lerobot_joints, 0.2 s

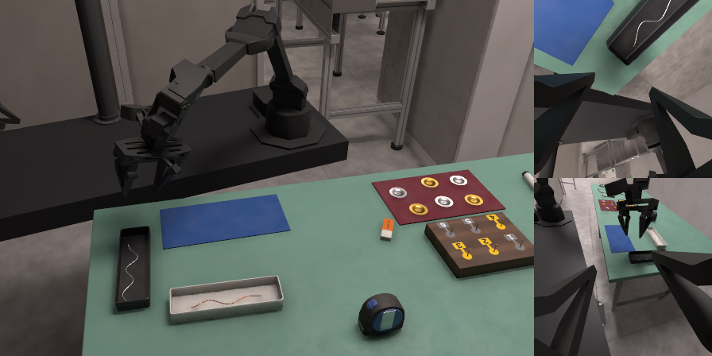R joints 53 -49 148 35 15 120, 214 -214 231, 43 82 -37, 88 -30 36, 66. L joints 50 32 62 20 72 -115, 371 2 121, -10 -39 -91, 34 -88 34, 66. Camera 1199 -75 717, -75 32 -58, 38 92 1
{"right_j1.pos": 53.1, "right_j2.pos": -48.6, "right_j3.pos": 147.6, "right_j4.pos": 34.7, "right_j5.pos": 15.4, "right_j6.pos": 119.8, "right_grip.pos": 100, "left_j1.pos": 49.6, "left_j2.pos": 32.4, "left_j3.pos": 62.2, "left_j4.pos": 20.3, "left_j5.pos": 72.1, "left_j6.pos": -115.4, "left_grip.pos": 100}

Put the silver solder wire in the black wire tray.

{"done": true}
